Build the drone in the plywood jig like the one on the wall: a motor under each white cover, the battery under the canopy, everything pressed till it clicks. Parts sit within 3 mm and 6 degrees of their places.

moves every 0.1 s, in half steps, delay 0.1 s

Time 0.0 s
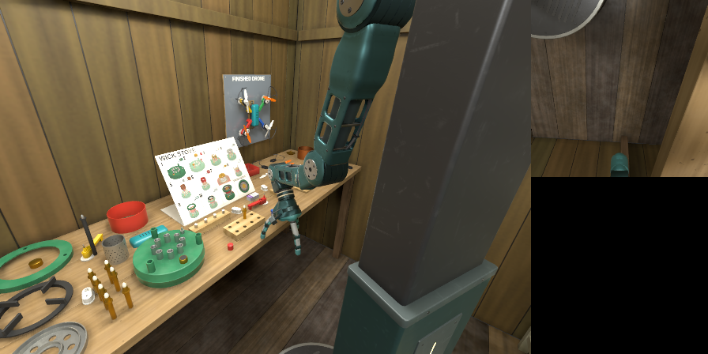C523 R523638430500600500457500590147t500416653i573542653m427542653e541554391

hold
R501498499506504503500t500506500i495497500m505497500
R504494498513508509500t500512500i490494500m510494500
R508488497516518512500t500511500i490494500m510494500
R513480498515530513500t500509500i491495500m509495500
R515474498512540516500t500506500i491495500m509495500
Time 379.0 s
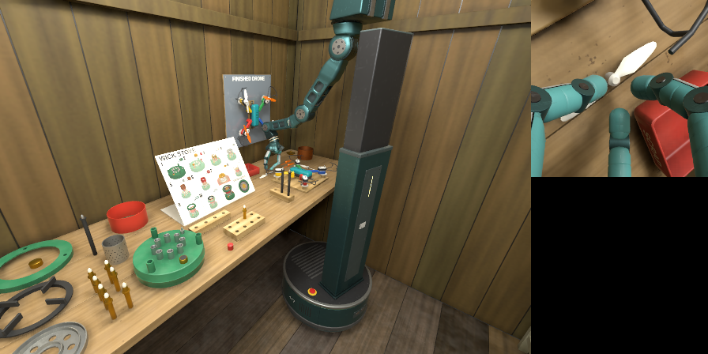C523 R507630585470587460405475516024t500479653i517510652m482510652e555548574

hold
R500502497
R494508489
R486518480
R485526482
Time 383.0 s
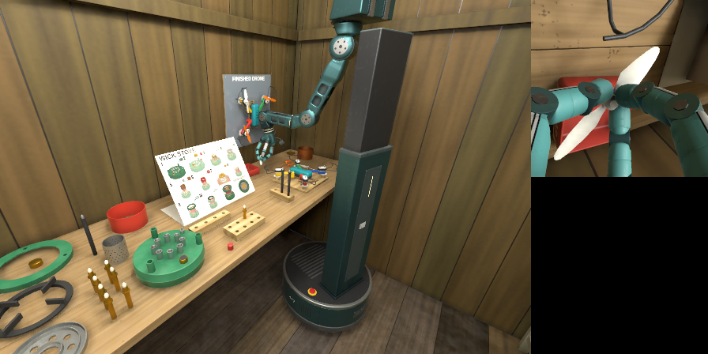C523 R496613580472587460426454452006t500485652i505503651m487507652e558552564

R487478487516442492500
R494484484512442483500
R500490482508444475500
R507496481505446472500
R512498480501446470500
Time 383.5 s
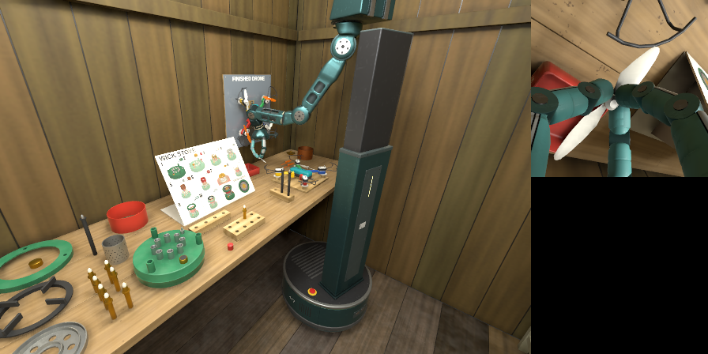C523 R497609575510593463457471415006t500485652i505503651m487507652e546547561

R520500478500446472500
R529500476497444474500
R538500474499442483500
R544500471501440492500
R554502468499440496500
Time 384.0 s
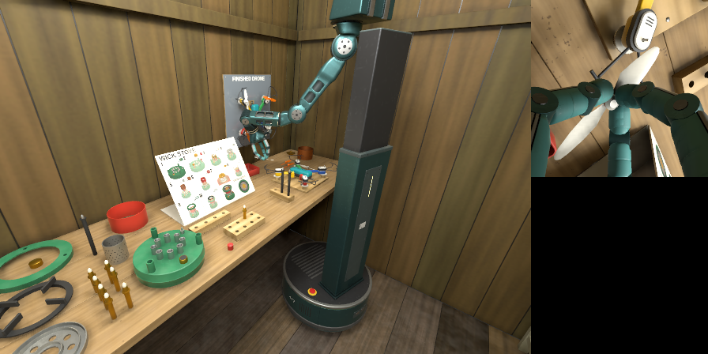C523 R506609569545587479503476403006t500485652i505503651m487507652e546548554

R558500470499440498500
R555502475500446500500
R547508479500456500500
R536518483500466500500i498498499m507496497
R525526490500476500500
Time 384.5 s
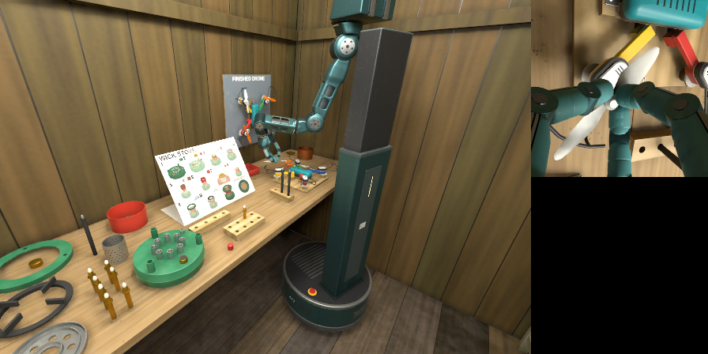C523 R520611563550587502546476415006t500485652i505503651m488507652e565556548

R513518494
R504506499499498498500
hold
hold
R499506498498500501500
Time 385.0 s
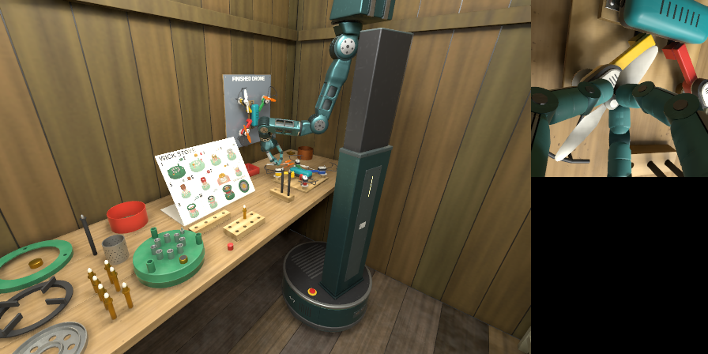C523 R521613562550586504550475417006t500485652i505503651m488507652e568557547

R499510498
R500512500
R500514500
R500514500
R499514498
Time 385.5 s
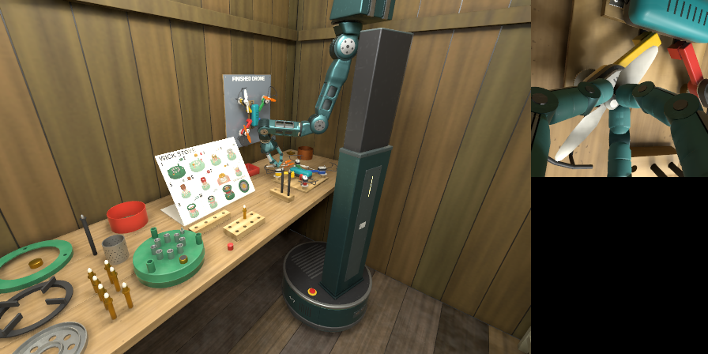C523 R521617562550587504550475417006t500485652i505503651m488507652e567557547

hold
R500502500
hold
hold
R500504500
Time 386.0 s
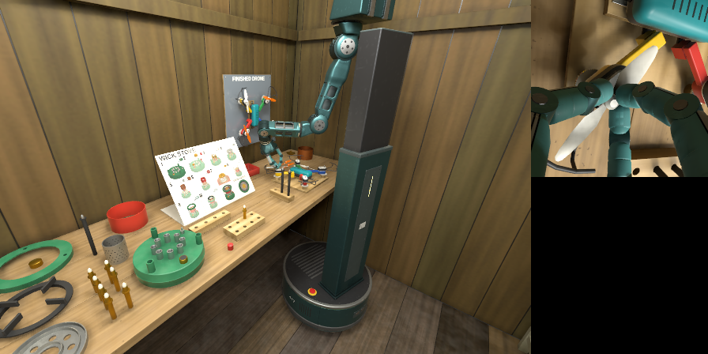C523 R521618562550587504550475417006t500485652i505503651m488507652e567557547

R500508500
R500514500
R500522500
R500528500
R501532502i495497498
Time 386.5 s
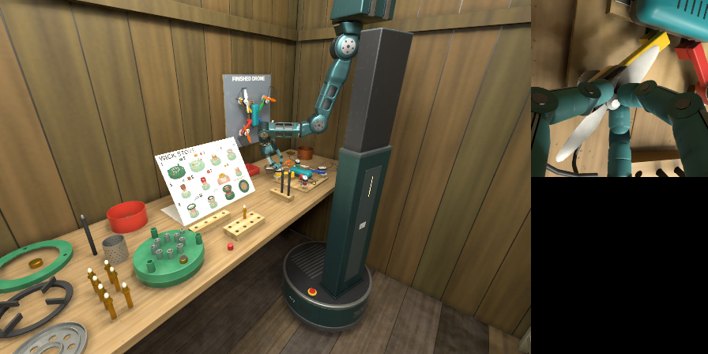C523 R521619562550587504551475417007t500485651i506504651m488507652e566556547

R503534500
hold
R494502502499500498500
R494504502
R494506502
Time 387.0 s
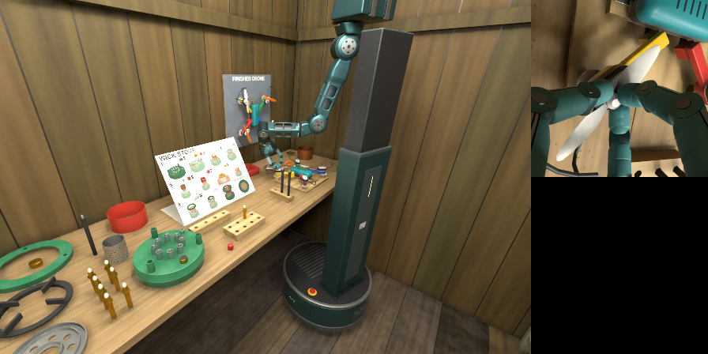C523 R521619562551586504550473418007t500485651i506504651m488507652e565557547

hold
hold
hold
R496504501501500502500
R497502500
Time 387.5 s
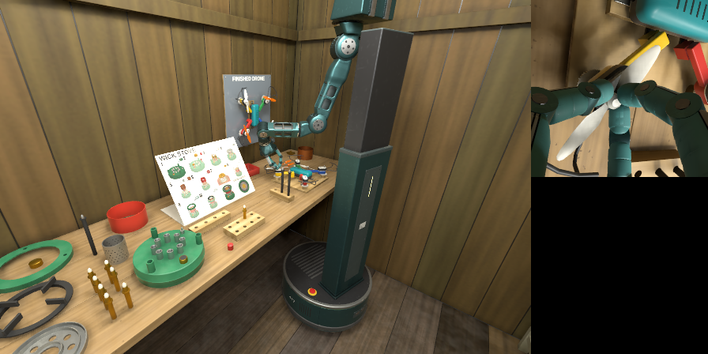C523 R521619562551586504550474418007t500485651i506504651m488507652e565556547

R498500501
R500500500
R500500500
R501500502500500503500
R503500503500502503500t500503499i497498499m504497498
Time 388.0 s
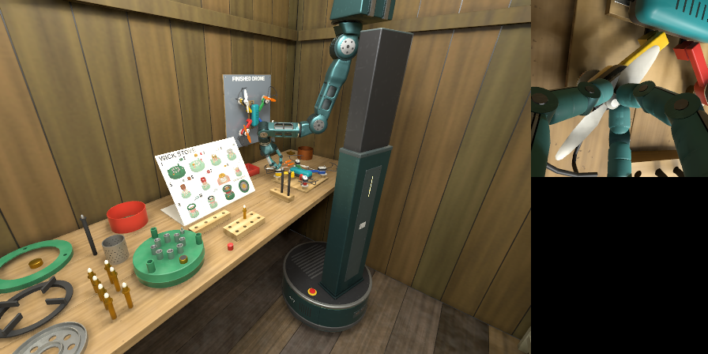C523 R521619562550587504551475418006t500485652i505503651m488507652e567557547

Rt500501500i499500500m501499500
R501500502t500499500i501501500m499500500
Rt500499500i502501500
Rt500498500i502501500m499501500
Rt500497500i503502500m498501499
Rt500494500i507504500m496503499
Rt500496500i510506501m495503499
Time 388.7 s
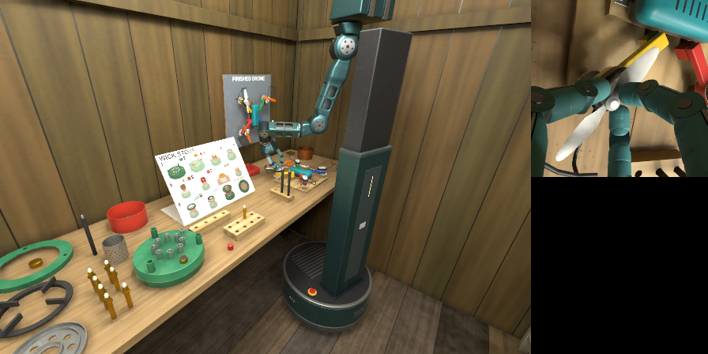C523 R521619562549587504550475417015t500481652i509505651m484509652e567557547

Rt500499500i509505501m497502500
hold
Rt500500501i503502501
hold
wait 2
R500480500t500501499i499500499
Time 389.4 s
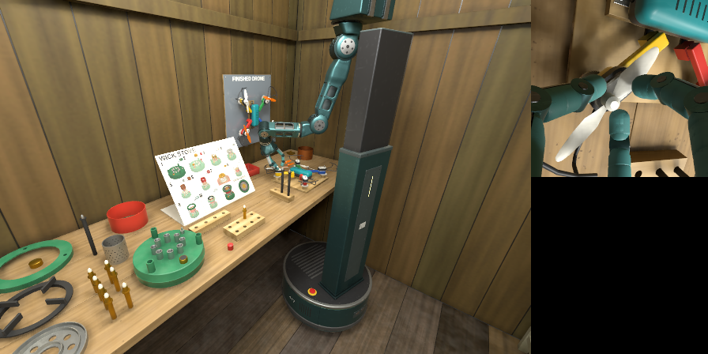C523 R521619562549587504550475417026t500479653i518510653m481511652e567557547

R503458503500502503500i499500500m501499501
R513446518499512511500t500501500
R523442533498522520500m501499500
R530438545502532527500
R535436554504540533500
